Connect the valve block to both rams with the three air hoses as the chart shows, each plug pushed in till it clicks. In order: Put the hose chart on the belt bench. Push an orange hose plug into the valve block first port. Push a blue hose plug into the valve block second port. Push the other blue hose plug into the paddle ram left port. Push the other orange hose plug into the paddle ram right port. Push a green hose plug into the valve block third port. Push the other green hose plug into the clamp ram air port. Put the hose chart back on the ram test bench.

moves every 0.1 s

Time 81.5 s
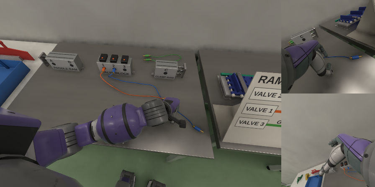C557 R496498314407523529530500595096t515488623i521606624m504606625r487607622e593533277 L538631305532594488460502408015t517474606i517432608m507456574r490460566e440600272 E516557

L543502484498516499500e530499513
L533501488498512499500e524497510
L523500492499508499500e517497507
L516500495499506499500
L508501497
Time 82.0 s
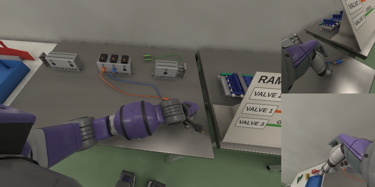C557 R496498314407523529530500595096t515488623i521606624m504606625r487607622e593533277 L555632299529593479441500419015t517474606i517432608m507456574r490460566e452599277 E516557

hold
hold
hold
L505506495t500499500
L512512490t500494498i501506498m500500499r500500499
L515515487t500498500i500502500m499500500r500500501
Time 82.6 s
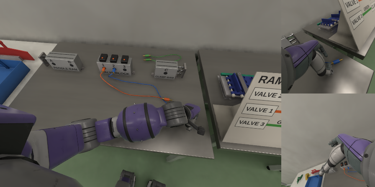C557 R496498314407523529530500595096t515488623i521606624m504606625r487607622e593533277 L558634296530593478441500419013t517473606i518433607m507456574r490460566e455599275 E516557

L514515488500499500500t500495499i500504499r500500499
L509515492t501487495i502511495m500500498r500499498
L504513496t500501500i500501500m500500501r500500501
L501511499t501496499i501505499m500500499r500500499
L500508500t500507503i499494503m500500502r500500501
